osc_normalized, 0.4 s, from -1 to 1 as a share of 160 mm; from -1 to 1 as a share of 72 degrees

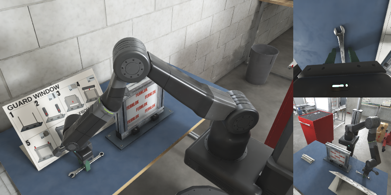R 473 410 774, 0 -1 -100, 100 -4 0, 40. Base. Camera -149 688 1608, 55 -58 -60, -72 -69 1

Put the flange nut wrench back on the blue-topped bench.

[-0.007, 0.002, 0.203, 0.000, 0.000, 0.000, -0.46, 0.000, 0.000, 0.000]
